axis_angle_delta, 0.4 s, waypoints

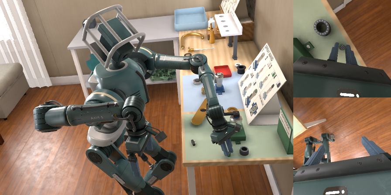R 317 -450 327, 0 0 -100, 0 -100 0, 110. L 547 -54 25, 30 -17 -94, -50 -86 -1, 21. Base. Camera 645 -1052 1023, -35 75 -55, 93 34 -13

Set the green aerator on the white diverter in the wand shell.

left position: -0.1 0.1 0.6; rotation: 0.00 0.04 1.00 0.3; gripper: 0.8
base: 0.0 0.0 0.0
